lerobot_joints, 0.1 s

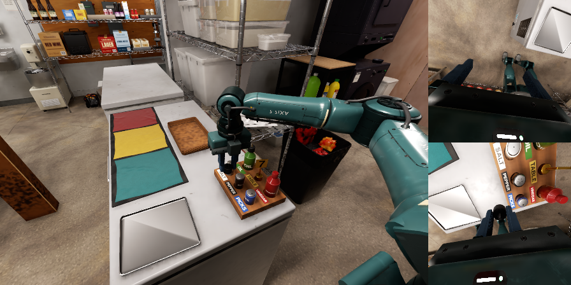R joints 87 51 -88 100 -92 90 -124, 472 -242 1021, 0 0 -100, -10 -99 0, 28. L joints 131 73 -104 121 -66 105 -129, 334 311 1184, 0 -1 -100, 1 -100 1, 110. Torso joints 462. Base. Head -24 36. Camera 110 -36 1406, 74 -33 -58, -41 -91 0
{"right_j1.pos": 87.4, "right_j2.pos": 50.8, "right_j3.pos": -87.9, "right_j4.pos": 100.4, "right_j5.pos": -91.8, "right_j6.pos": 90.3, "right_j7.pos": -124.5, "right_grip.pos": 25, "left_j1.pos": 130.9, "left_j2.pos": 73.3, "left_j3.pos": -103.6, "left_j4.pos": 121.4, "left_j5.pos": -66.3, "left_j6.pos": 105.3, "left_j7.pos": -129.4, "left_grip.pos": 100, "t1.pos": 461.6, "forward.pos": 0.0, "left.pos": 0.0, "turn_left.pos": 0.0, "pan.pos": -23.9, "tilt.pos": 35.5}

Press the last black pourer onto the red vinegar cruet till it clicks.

{"right_j1.pos": 89.4, "right_j2.pos": 57.6, "right_j3.pos": -89.6, "right_j4.pos": 102.5, "right_j5.pos": -90.6, "right_j6.pos": 89.8, "right_j7.pos": -128.1, "right_grip.pos": 0, "left_j1.pos": 131.0, "left_j2.pos": 73.3, "left_j3.pos": -103.6, "left_j4.pos": 121.4, "left_j5.pos": -66.2, "left_j6.pos": 105.4, "left_j7.pos": -129.4, "left_grip.pos": 100, "t1.pos": 460.9, "forward.pos": 0.0, "left.pos": 0.0, "turn_left.pos": 0.0, "pan.pos": -23.9, "tilt.pos": 35.5}
